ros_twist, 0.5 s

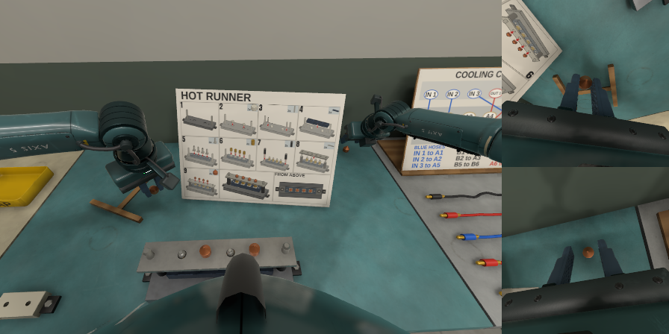R 676 -364 53, 59 0 -81, 1 -100 0, 39. L 433 219 112, 19 16 -97, -64 77 0, 19. Base. Camera 110 -3 505, 70 -2 -71, -3 -100 0

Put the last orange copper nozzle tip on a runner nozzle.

right_twist: {linear: {x: 0.000, y: 0.000, z: 0.000}, angular: {x: 0.00, y: 0.00, z: 0.00}}
right_gripper: {position: 0.039}
left_twist: {linear: {x: -0.101, y: -0.056, z: 0.021}, angular: {x: -0.46, y: 0.46, z: 0.31}}
left_gripper: {position: 0.000}
cmd_vel: {linear: {x: 0.000, y: 0.000}, angular: {z: 0.000}}
